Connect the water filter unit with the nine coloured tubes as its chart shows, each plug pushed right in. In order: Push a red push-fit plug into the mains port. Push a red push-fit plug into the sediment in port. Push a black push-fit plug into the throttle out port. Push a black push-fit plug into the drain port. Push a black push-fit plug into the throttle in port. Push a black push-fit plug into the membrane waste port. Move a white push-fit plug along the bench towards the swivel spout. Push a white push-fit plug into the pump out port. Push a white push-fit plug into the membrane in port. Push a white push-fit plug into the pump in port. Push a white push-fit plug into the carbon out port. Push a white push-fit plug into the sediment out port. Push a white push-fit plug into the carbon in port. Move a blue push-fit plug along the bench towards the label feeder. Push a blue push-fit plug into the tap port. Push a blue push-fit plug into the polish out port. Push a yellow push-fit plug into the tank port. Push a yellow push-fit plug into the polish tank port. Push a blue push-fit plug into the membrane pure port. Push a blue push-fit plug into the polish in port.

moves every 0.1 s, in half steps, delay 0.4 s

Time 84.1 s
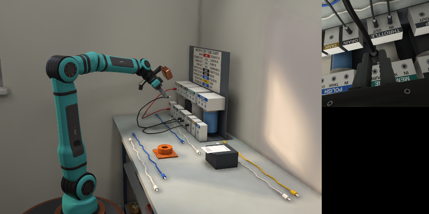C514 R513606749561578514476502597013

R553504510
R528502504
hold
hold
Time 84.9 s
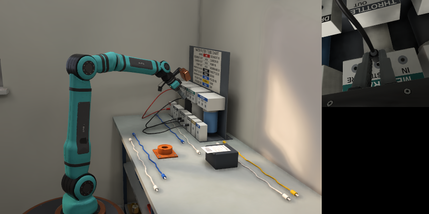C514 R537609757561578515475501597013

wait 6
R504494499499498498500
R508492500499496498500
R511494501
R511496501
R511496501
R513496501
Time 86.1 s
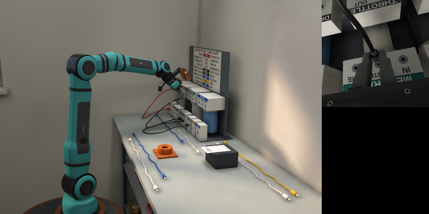C514 R537609756561577515474502597013

R515496502
R518498503
R521498502
R521498502
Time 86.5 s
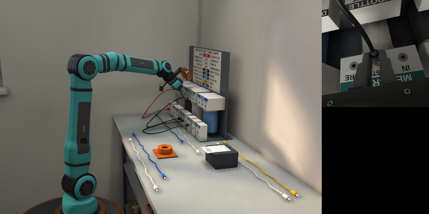C514 R539608757561577516473502596013

R520498503
R520498505
hold
hold
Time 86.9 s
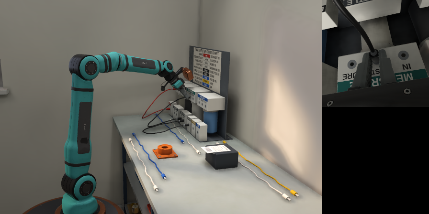C514 R541608758561578515473502596013

R513498501
R511498501
R506498500
R501498498503500495516
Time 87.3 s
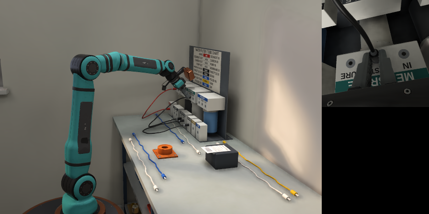C514 R543608758560579515473502596013

R499498498
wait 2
R495492495
R485474492
R472454483500502500500
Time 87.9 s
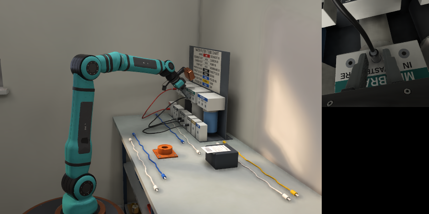C514 R543609758561578515474502596029

R447434461500510500500
R432428436501518502500
R433442411500530506500
R448458396500540508500
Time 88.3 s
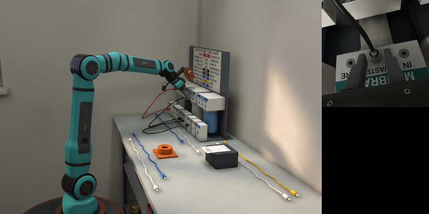C514 R542607758561577516474501596029

R471476390498546509500
R490484391498548509500
R503488393500548508500
R512492395501550510500
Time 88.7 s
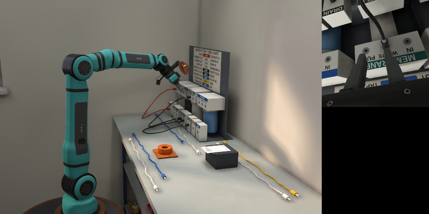C514 R532596747562578509485501599029

R516496396501550510500
R518498397501550510500
R518500397502550508500
R518502395502550508500
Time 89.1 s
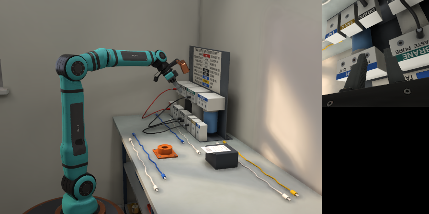C514 R530594729558581493512500599029

R519508393504550507500
R519514393504550507500
R521520390504550507500
R521528390504548507500
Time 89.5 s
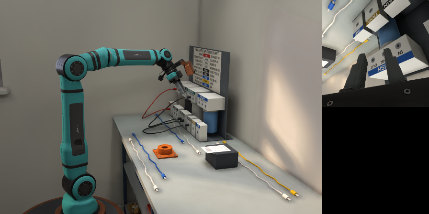C514 R534594712549585479540500592029

R520536388506548507500
R520546388506548507500
R520558386506550507500
R520570386506548507500
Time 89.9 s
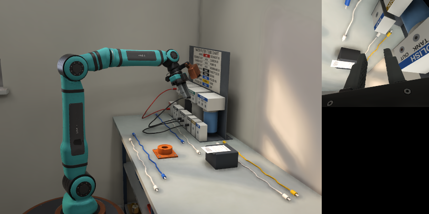C514 R537596694538587469564500577029

R520584388505546505500
R519594393507544502500
R518602401507540502500
R514606411505536503500
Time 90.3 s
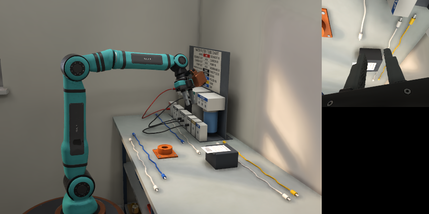C514 R541604676525590464583500556029

R513604428502528501500
R509596445502520501500
R505576465502512499500
R502554479
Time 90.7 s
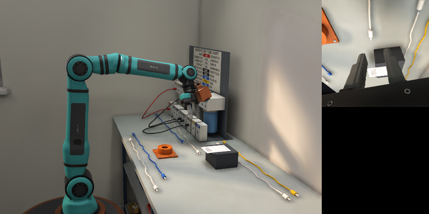C514 R544620658514592463594499534029

R499532490
R499512496500502500500
hold
hold
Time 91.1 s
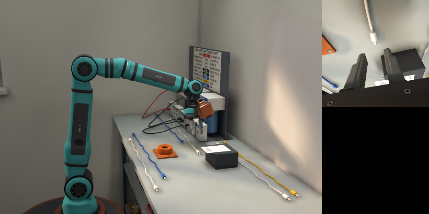C514 R546636649509593463597500522029

R498498501
hold
hold
hold
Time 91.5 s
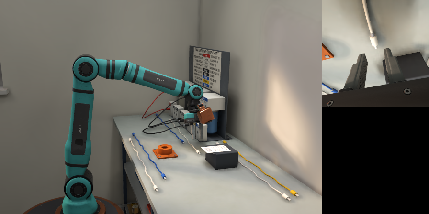C514 R547639648508593463598500521029

R496498501
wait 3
R500506500493500498500
R499514498484500496500
R499524496476500494500
R500528492469500494500
R501536487465500493500
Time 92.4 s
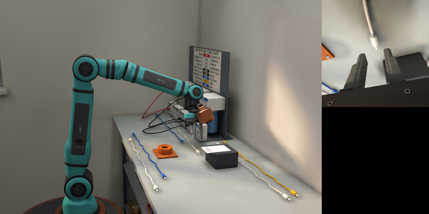C514 R546639648508593463598500521029

R499546484467500493500
R501548483476500494500
R499544484
R500532485
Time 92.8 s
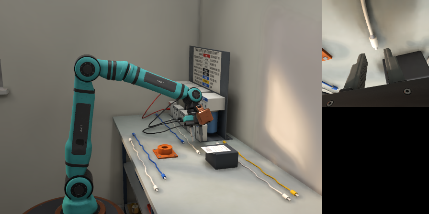C514 R546643648511586451598500521029

R499524490
R500514494
hold
hold
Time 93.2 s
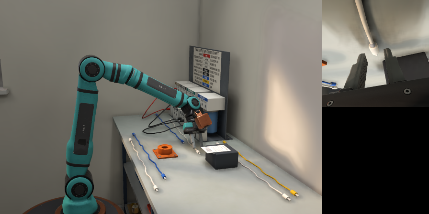C514 R547651645513579440598500521029

hold
R498498501500500500471
hold
hold
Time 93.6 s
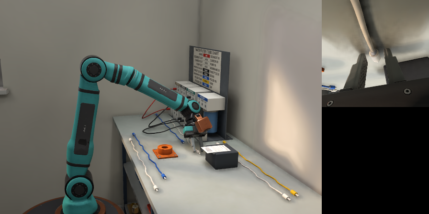C514 R547654644513579440598500521029

hold
hold
hold
R495482483500502500500
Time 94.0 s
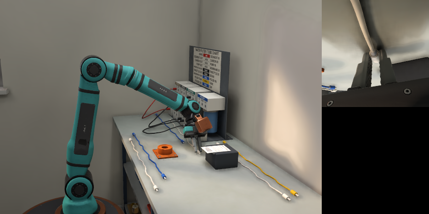C514 R547654644513579440598500521013

R490468463
R476456430500506500500
R464458404499508498500
R456466382499510498500
R456476373498508501500
R460484368498508501500
R466490366498508501500
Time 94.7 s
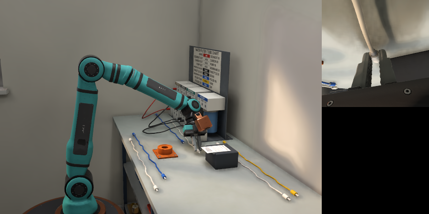C514 R545650637512579439598500519013

R474494364
R478496363498506501500
R486496363
R492496361
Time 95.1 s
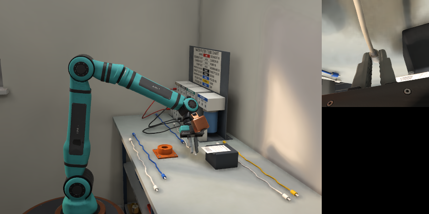C514 R539646615509579439599500514013

R498496361498502499500
R502496362
R506496361
R511496362
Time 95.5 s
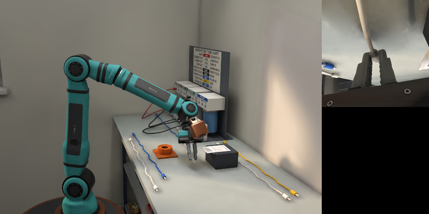C514 R536646592507579439599500511013

R515496363
R517498364498502501500
R522498365
R526502364
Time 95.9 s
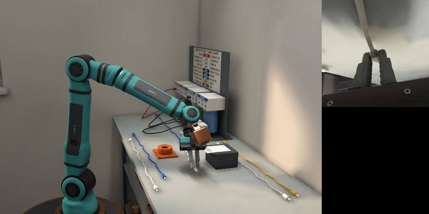C514 R537645569507579439599500510013

R528508365
R530514371
R526522388
R522528409
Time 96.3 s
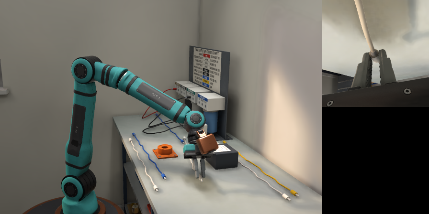C514 R540646546506579439600500510013

R513528436
R507524459
R502518477
R501510487
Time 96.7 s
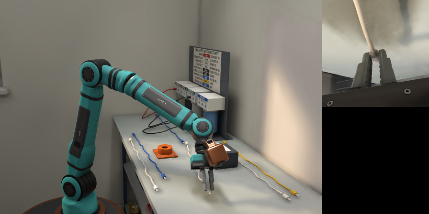C514 R545649525505579439600500509013

hold
hold
hold
R499498502502500499516
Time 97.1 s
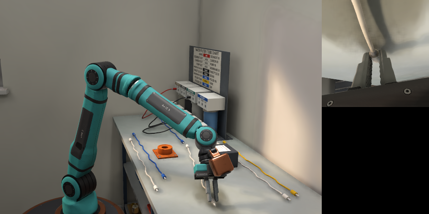C514 R547653517506578438600500509013

hold
hold
hold
R496492501
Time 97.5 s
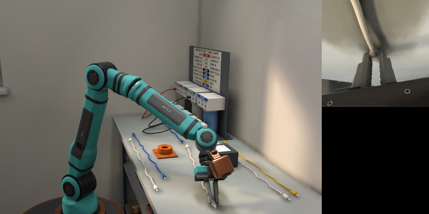C514 R547653517506578438600500510014

R497472505500496500500
R498448513500490500500
R496432530502478499500
R497430547502466499500
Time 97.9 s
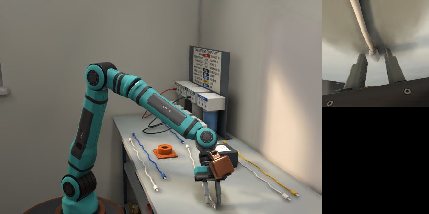C514 R547654517506579439600500509029

R496444557504456501500
R495458564504452501500
R494470566504452501500
R494476568504452501500
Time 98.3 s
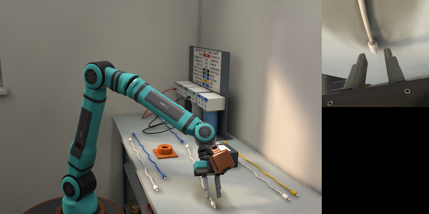C514 R547646520510579440599500517029

R495480570504452501500
R496482572505450503500
R494484574505450503500
R495484576505452503500
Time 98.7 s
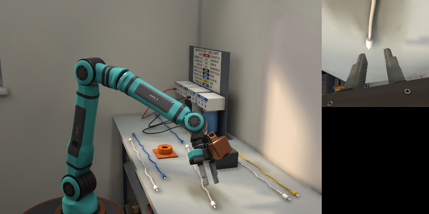C514 R546639531525581446590500543029

R493484577505452503500
R493484577505452503500
R493484577505452503500
R493486579503452503500
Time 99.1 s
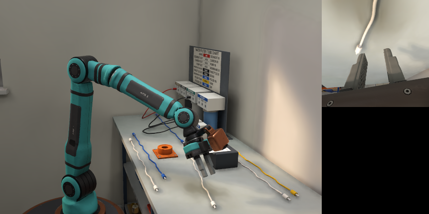C514 R546637543537582458574501567029

R493488579503450503500
R493488579503450503500
R493488579504450505500
R493488577504452505500
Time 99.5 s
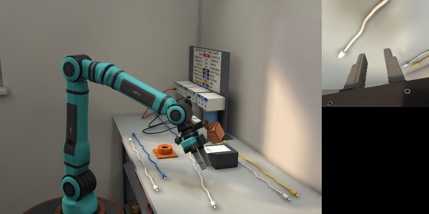C514 R545634555546584471553501585029

R493488577504452505500
R492490575501452504500
R492492575501450504500
R490492576502450506500
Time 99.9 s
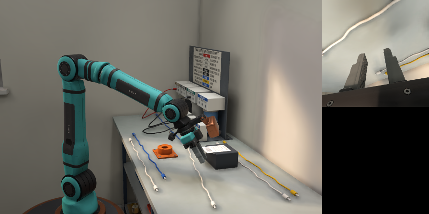C514 R544633568550585485526501596029

R490492576502450506500
R492492573502452506500
R492494573501452504500
R491494571501452504500
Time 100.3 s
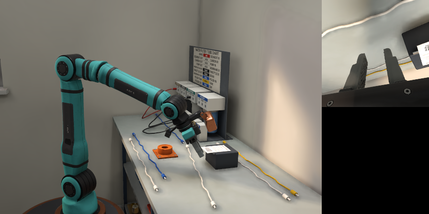C514 R543632581550587500498501600029

R492494573499452504500
R491494571499452504500
R491496571499450504500
R489496572499450504500
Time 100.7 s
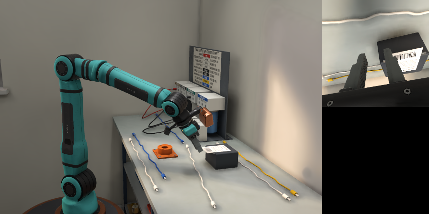C514 R542631593545588513470501595029

R490498574499450504500
R492498573499452504500
R492498573499452504500
R492500573497452505500
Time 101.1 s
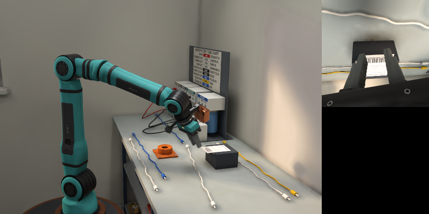C514 R540630605538589524444501583029

R492500573497452505500
R492502573497452503500
R492502573499452502500
R490504576499450502500
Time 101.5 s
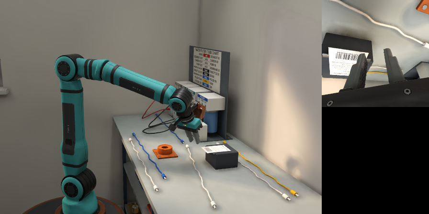C514 R539630617528590532423501564029

R491504579499450502500
R492506581498452501500
R493510583498452501500
R494514583496452501500
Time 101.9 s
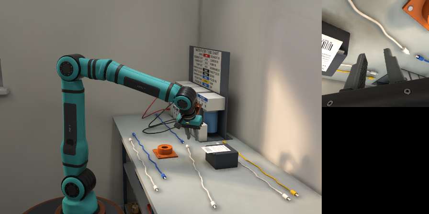C514 R538631629517592536408501540029

R495520578498456501500
R496524572498462501500
R496528553500472500500
R496528537500482500500
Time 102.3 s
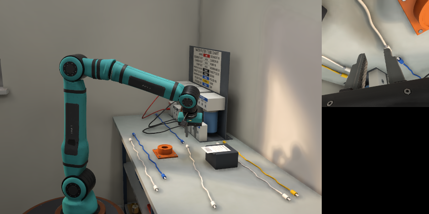C514 R537633643505592538401501512029

R497520518
R498510509
hold
R498498501500500500500
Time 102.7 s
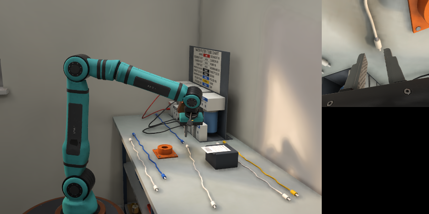C514 R536637654497593537400501491029

hold
hold
R498504501506500500500
R499512502515502502500
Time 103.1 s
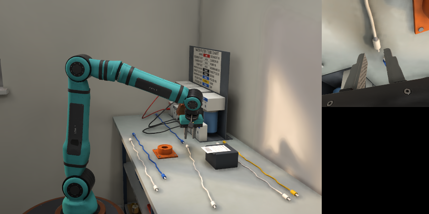C514 R536639656496593537401500489029

R499516504526504503500
R498516509534504503500
R495516512538504504500
R496520514540504503500
R494528516538504504500
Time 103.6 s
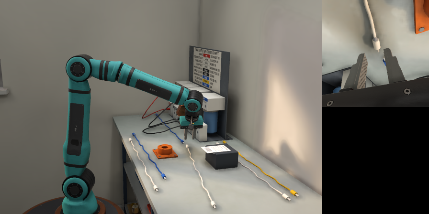C514 R536641656495590543401500490029

R493536521536504502500
R494540523527504501500
R493540521
R496534516506500500500
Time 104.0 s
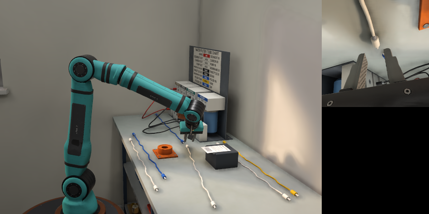C514 R536645658495578563400500492029

R496524514
R498514509
hold
hold
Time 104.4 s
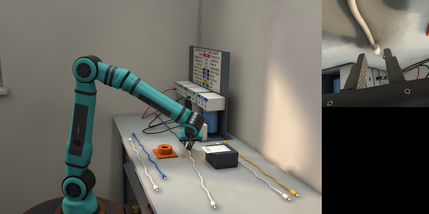C514 R535652661495570572400500493029

hold
R498498501500500500471
hold
hold
